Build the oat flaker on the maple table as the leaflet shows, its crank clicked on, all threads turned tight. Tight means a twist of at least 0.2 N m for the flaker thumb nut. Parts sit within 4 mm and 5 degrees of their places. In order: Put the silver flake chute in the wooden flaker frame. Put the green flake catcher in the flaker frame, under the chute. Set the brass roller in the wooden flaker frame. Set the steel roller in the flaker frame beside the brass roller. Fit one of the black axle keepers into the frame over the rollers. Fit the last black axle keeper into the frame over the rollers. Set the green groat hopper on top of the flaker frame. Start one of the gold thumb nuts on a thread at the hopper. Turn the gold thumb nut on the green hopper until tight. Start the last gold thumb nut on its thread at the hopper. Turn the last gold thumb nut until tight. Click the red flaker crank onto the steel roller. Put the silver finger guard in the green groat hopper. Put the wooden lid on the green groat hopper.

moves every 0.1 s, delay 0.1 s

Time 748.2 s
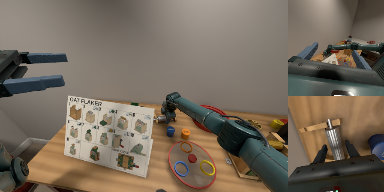C534 R532634379495595531515531406058e564568295 L453521307590507543542512410110e398592279

R500500500500500500460
R500500500500500500460
R500500500500500500460
R500500500500500500460
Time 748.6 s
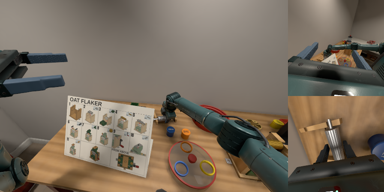C534 R531634379495595531515531406041e564568295 L453521307590507543542512410110e398592279

R500500500500500500464
hold
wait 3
Re498507498
R500501499e497513496
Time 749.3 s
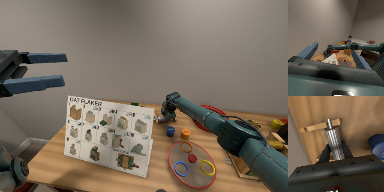C534 R531634379495595531515531406035e564568295 L453521307590507543542512410110e398592279

Re496513496
R499501499e493511498
Re493510497
Re492510497
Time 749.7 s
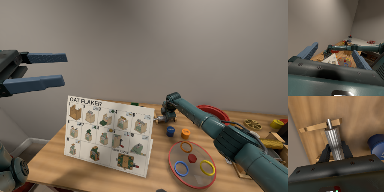C534 R532633379495595531515531406035e563573293 L453521307590507543542512410110e398592279

R499502499e492509498
Re494506498
hold
hold
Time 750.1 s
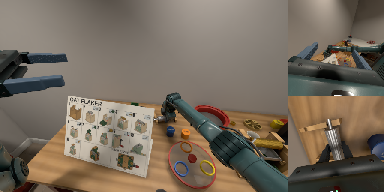C534 R532633380495595531515532406035e560577291 L453521307590507543542512410110e398592279

R498492498499499499500
R497480497
R498463498
R500454494501497500500
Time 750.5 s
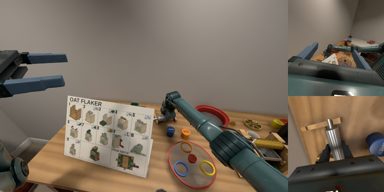C534 R531630378496595530516531406035e561576291 L453521307590507543542512410110e398592279

R501452486502491501500
R501453477503486502500
R502453471505482502500
R502454469505480501500
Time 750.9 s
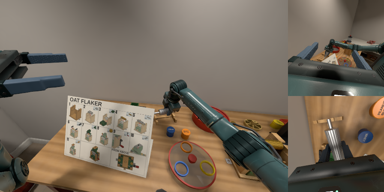C534 R532610372491594533527534410035e572575290 L453521307590507543542512410110e398592279

R501455468505480501500
R500455468505480502500
R502455467505480502500e521497492
R506456466506479501500
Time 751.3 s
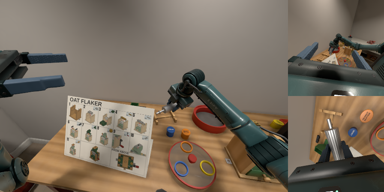C534 R533593360481591536548540422035e585575285 L453521307590507543542512410110e398592279

R513460465509476499500
R522465466513473496500
R532475470516472494500
R540485474519472492500
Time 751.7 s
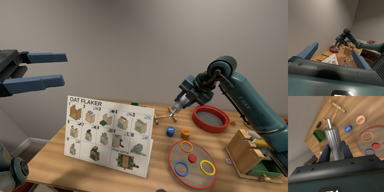C534 R539573343469587539575548454035e597573279 L453521307590507543542512410110e398592279

R545492476520473489500
R547496475520474487500
R547497474519476484500
R547498473518479482500
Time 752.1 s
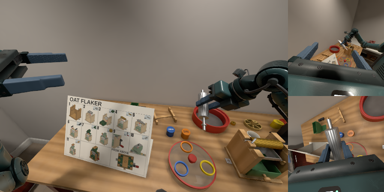C534 R558570332465579550592540502035e616572259 L453521307590507543542512410110e398592279

R542498473515482482500e527484440
R539498475513485482500e521477441
R532499480511488484500e517468445
R523499486508491487500e512465456
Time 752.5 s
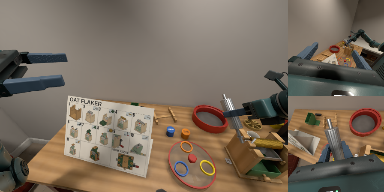C534 R577570320471575559593509535035e628565232 L453521307590507543542512410110e398592279

R517499490506493489500e505478471
R515499492505493490500e499502483
R515500491505493491500
R517501490505493490500
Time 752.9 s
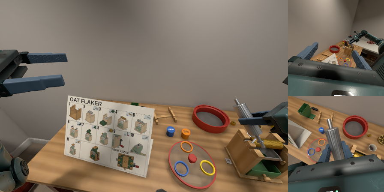C534 R585570315476574563589490545035e631557218 L453521307590507543542512410110e398592279

R526505488507490483500
R535509487509486475500
R538514488508484471500
R537517492506485469500
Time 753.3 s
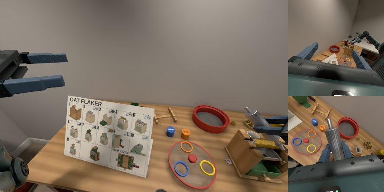C534 R595572310483572567576466555035e626573212 L453521307590507543542512410110e398592279

R534517496506486469500
R532516497505486470500
R529517498504487473500
R524520499504489476500
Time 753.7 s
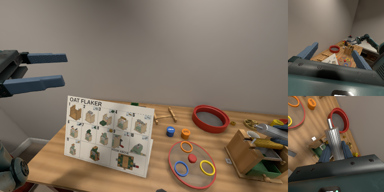C534 R612581307503568573533431564035e620581203 L453521307590507543542512410110e398592279

R514520499503493485500
R504517499
R500511500
R499505500
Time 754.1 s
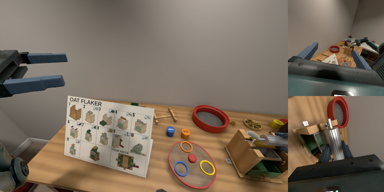C534 R619589307510564576508423564035e615585197 L453521307590507543542512410110e398592279

hold
hold
hold
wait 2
R502505499502501504500
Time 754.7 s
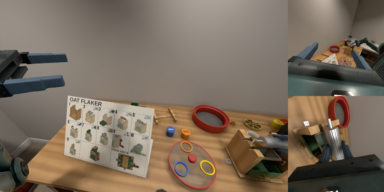C534 R619591307510564576509423564035e614586197 L453521307590507543542512410110e398592279

R504510498504502508500
R503512498503501507500
R501511499
R502508499500500499500
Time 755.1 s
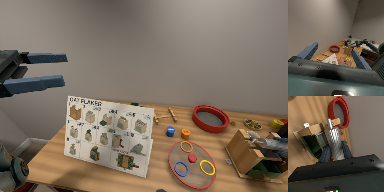C534 R620595307506562578516422561035e611589195 L453521307590507543542512410110e398592279

R504505499499500496500
R503506499499500494500
R500508500499500492500
R498510500500501494500
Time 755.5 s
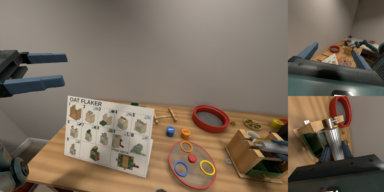C534 R621598306509563577512422562035e610590194 L453521307590507543542512410110e398592279

R497511500500500498500
R498510499
R499509500
R500505500
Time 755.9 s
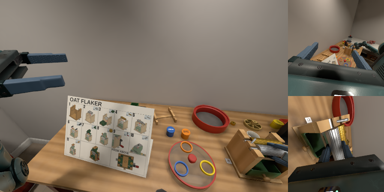C534 R621603307512563577508422562035e608591193 L453521307590507543542512410110e398592279

hold
hold
hold
R500502500499500500510
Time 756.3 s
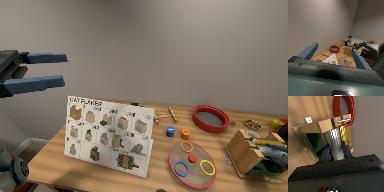C534 R621604307512562577509422562035e608591193 L453521307590507543542512410110e398592279

R500502500499500500508
R500501500500500499500
hold
R499496497
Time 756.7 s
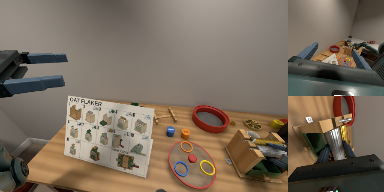C534 R621605307512563577508422562043e608591193 L453521307590507543542512410110e398592279

R498489491
R498480488
R499471490
R502470499499502504505
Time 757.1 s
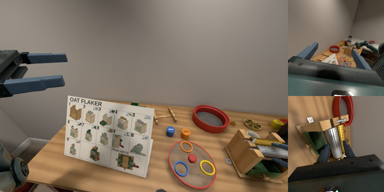C534 R620598303513563577508422562043e608590190 L453521307590507543542512410110e398592279

R507479512496505510500
R511490523493509516500
R514498531492512521500
R514493531492512521500
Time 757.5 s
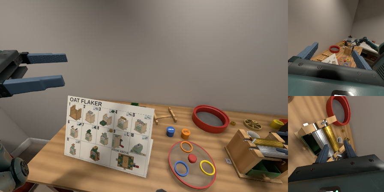C534 R623591309507570571529430566048e617584199 L453521307590507543542512410110e398592279

R512478527492511519500
R509472521494509515500
R506477514496507510500
R504486508498504506500
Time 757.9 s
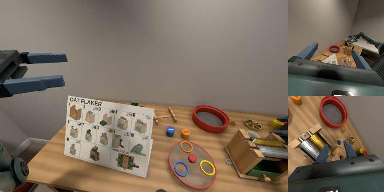C534 R628584319498578563553447566048e628567214 L453521307590507543542512410110e398592279

hold
hold
hold
hold
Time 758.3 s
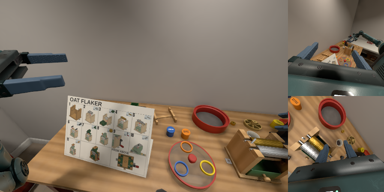C534 R629581322496579562558452565048e630562217 L453521307590507543542512410110e398592279

hold
B500500501
B500500506
B501500515
B501500525
B501500535
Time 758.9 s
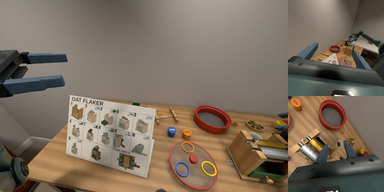C534 R629581322496579562558451565048e630562217 L453521307590507543542512410110e398592279

B502499545
R500499500 B502499554
B502499560
B502499566
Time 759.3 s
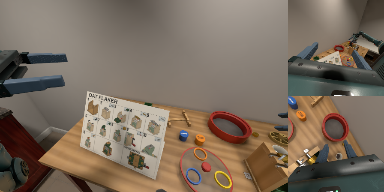C534 R629580322496579562558451566048e630562217 L453521307590507543542512410110e398592279

B503499571
B503499576
B503499577
B502499577
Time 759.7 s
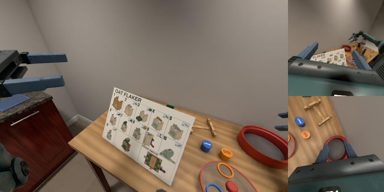C534 R629580322496579562558451566048e630562221 L453521307590507543542512410110e396592277

B502499577
B503499574
B503499570
B502499566
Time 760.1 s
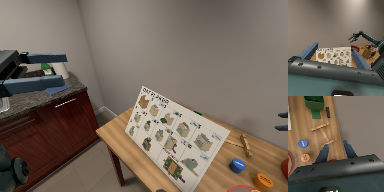C534 R629580322496579561558451566048e630562221 L453521307590507543542512410110e396592277

B502499559
B502499551
B502500542
B501500534
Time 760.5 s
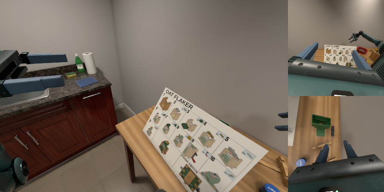C534 R629580322496579562558451566048e630562217 L453521307590507543542512410110e398592279

B501500524
B500499514
hold
hold
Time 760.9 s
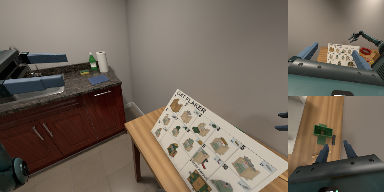C534 R629580322496579562558451566048e630562217 L453521307590507543542512410110e398592279

hold
hold
hold
hold
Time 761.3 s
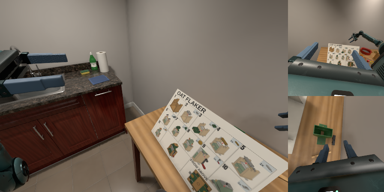C534 R629580322496579562558451565048e630562217 L453521307590507543542512410110e398592279

R500509493499502503500
R500520485497504507500
R500533479495506511500
R501541480494508514500
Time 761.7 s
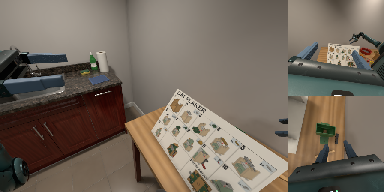C534 R629586317493580560564458564048e628567215 L453521307590507543542512410110e398592279

R504546494493510516500
R507546512493510516500e497510515
R509537527495508514500e498509531
R509529537496507511500e495511543
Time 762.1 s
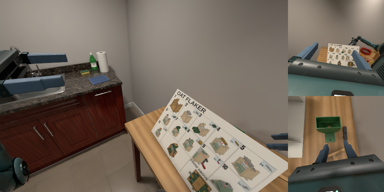C534 R631604316483583554579479558048e625575215 L453521307590507543542512410110e398592279

R509524543496506509500e490513552
R509523545497505508500
R507525539498504506500
R505527529498503504500
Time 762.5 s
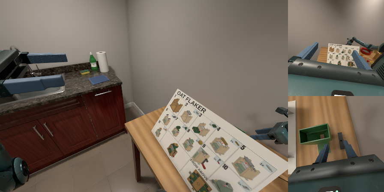C534 R635617336473582550586497551048e621580237 L453521307590507543542512410110e398592279

R503525516499502502500
R501520506
R500513501
R500506500
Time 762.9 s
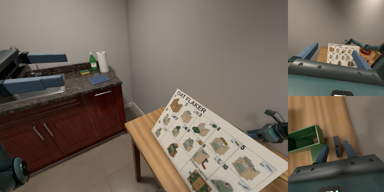C534 R636627342472582550587500549048e616582249 L453521307590507543542512410110e398592279

hold
hold
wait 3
R501500500
R502500499
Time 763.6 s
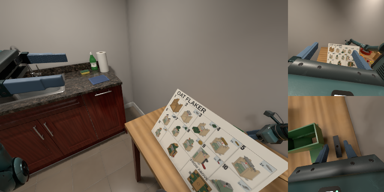C534 R636628342472582550587500549048e616583248 L453521307590507543542512410110e398592279

hold
R500500500
hold
R500501500
R500506501
R500512501500499500500
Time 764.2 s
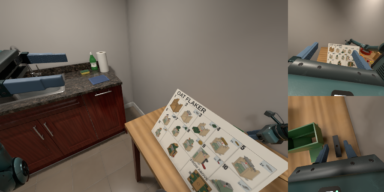C534 R636628342472582550587500549048e616582248 L453521307590507543542512410110e398592279

R499514502
R498513503
R498508502
R500503501
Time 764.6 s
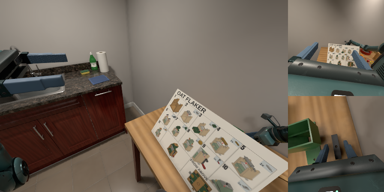C534 R636633343471582550587500550048e614584251 L453521307590507543542512410110e398592279

hold
hold
R500500500500500500460
R500500499500500500460
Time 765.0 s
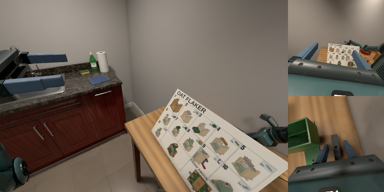C534 R636635343471582550587500550048e614584251 L453521307590507543542512410110e398592279

R500500499500500500460
R500500500500500500464
hold
hold
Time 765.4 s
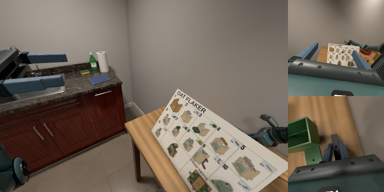C534 R636635343471582550587500550020e614584251 L453521307590507543542512410110e398592279

hold
hold
R500490500
R501480500
R502471498
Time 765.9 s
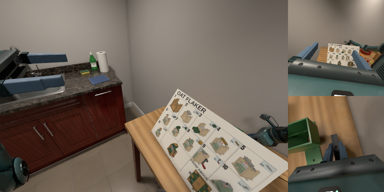C534 R635634343471582550587500550019e614583250 L453521307590507543542512410110e398592279

R500465497500501501500
R494462500500506501500e507495490
R487460504500510500500e505498490
R481459507500514500500
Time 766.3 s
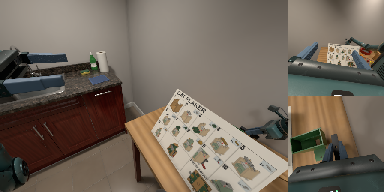C534 R636621342472582550588500548019e618580247 L453521307590507543542512410110e398592279

R479459509500516500500
R479457509500515500500
R482456507499513500500
R485455505499511501500
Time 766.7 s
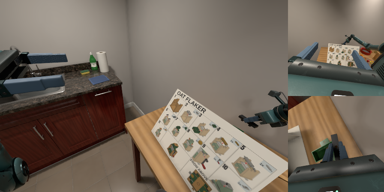C534 R627602346484582555596500528019e620578245 L453521307590507543542512410110e398592279

R486454505500510501500e498490516
R487456505500510500500
R488461504500509500500
R491471503500506500500
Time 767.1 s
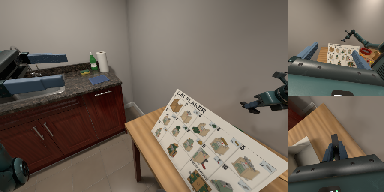C534 R620579348495582557600500509019e620573252 L453521307590507543542512410110e398592279

R494481502500504500500
R497490501
hold
hold
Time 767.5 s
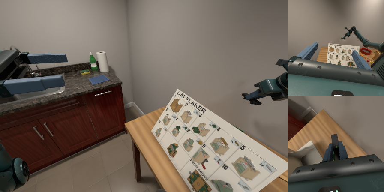C534 R617570349499582557600500502019e619569256 L453521307590507543542512410110e398592279

hold
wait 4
B499500497
B497501490
R500500500 B494503480
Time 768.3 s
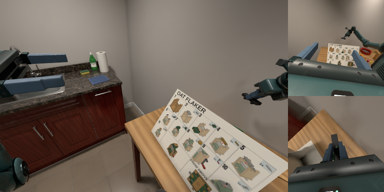C534 R617570349499582557600500502019e619569256 L453521307590507543542512410110e398592279

B490505469
B487507459
B484508451
B482510443
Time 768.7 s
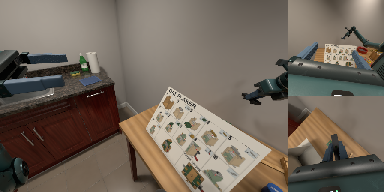C534 R617570349499582557600500502019e619569256 L453521307590507543542512410110e398592279

B480511437
B478512430
B477512426
B477513424
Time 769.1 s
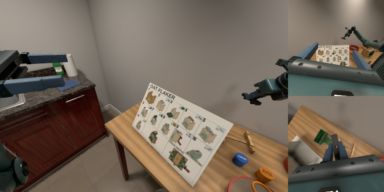C534 R617570349499582557600500502019e619569251 L453521307590507543542512410110e399592281

B476514423
B476514423
B477513425
B478512429
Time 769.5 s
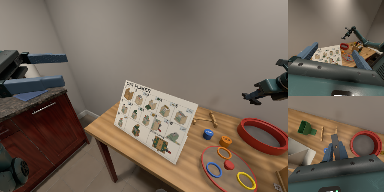C534 R617570349499582557600500502019e619569256 L453521307590507543542512410110e398592279

B479511433
B481510438
B483509445
B486508454
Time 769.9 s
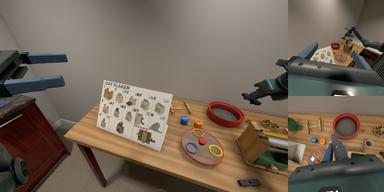C534 R617570349499582557600500502019e619569257 L453521307590507543542512410110e398592279

B489506464
B492504473
B495502484
B498501493
